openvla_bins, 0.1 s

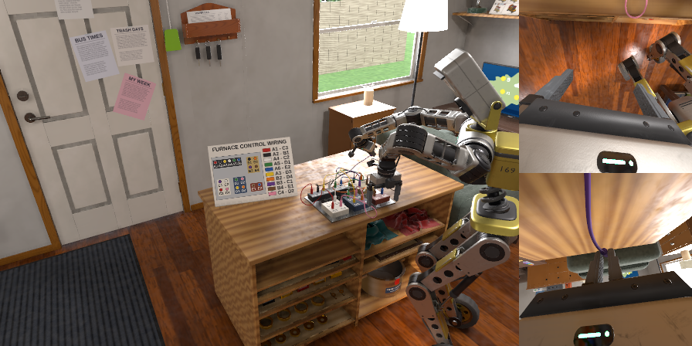R 611 -105 2068, 60 41 69, -60 -34 72, 10. L 498 110 1544, 5 89 45, 97 -15 21, 110. Base. Camera 990, -5 -89 -45

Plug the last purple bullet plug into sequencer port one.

126 113 118 122 131 140 0 128 128 128 128 128 128 255 128 128 128
